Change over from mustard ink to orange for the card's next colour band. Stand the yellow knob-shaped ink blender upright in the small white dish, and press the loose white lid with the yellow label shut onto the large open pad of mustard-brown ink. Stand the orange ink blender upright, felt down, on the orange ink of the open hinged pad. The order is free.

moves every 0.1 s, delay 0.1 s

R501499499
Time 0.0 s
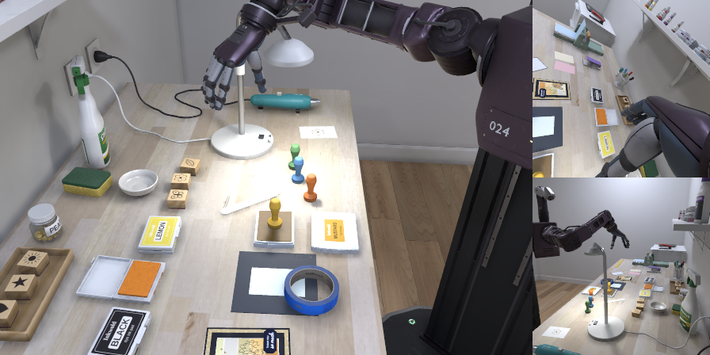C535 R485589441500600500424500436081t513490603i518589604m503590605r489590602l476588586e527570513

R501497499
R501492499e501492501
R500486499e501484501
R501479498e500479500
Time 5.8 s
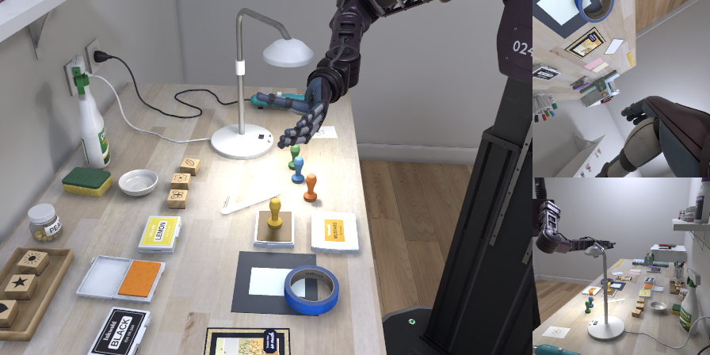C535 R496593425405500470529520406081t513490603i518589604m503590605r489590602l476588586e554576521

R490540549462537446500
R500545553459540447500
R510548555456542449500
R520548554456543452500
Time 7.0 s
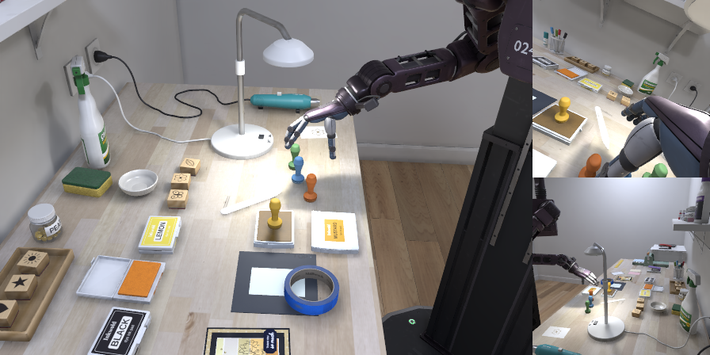C535 R522638476479592466403486522081t513490603i518589604m503590605r489590602l476588586e618590503

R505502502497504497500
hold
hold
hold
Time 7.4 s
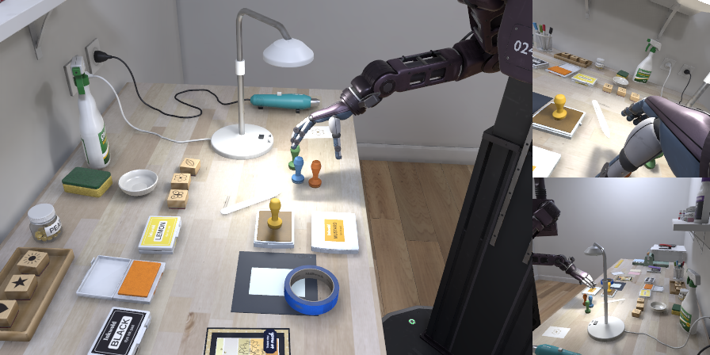C535 R524638477480591464404489526081t513490603i518589604m503590605r489590602l476588586e619590503

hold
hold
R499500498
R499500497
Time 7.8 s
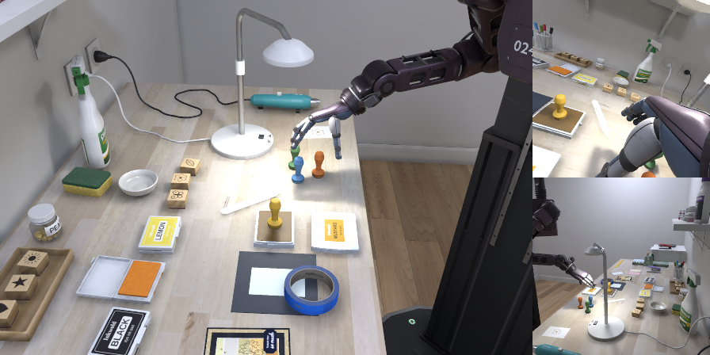C535 R524638477480591465404489525081t513490603i518589604m503590605r489590602l476588586e619590503

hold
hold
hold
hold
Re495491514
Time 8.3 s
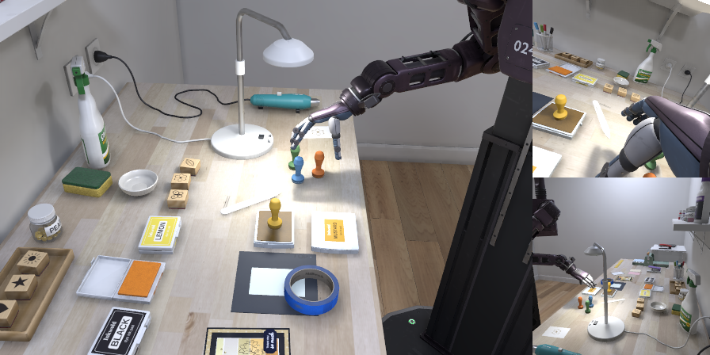C535 R524638476480591465404489525081t513490603i518589604m503590605r489590602l476588586e619590503

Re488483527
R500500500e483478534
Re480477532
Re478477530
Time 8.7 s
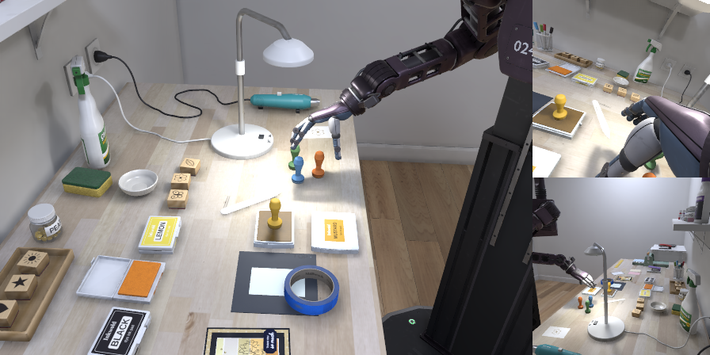C535 R524638476480591465404489525081t513490603i518589604m503590605r489590602l476588586e613583514

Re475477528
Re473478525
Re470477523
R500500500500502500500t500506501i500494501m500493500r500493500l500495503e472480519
